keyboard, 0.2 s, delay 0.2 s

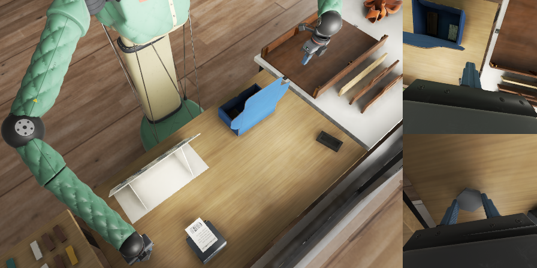R -301 1296 201, 0 100 0, 73 0 68, 51. L 392 1020 936, -20 98 3, 79 14 60, 0. Base. Camera 1333, -5 87 50, 100 5 0

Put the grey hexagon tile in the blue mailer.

R> x19
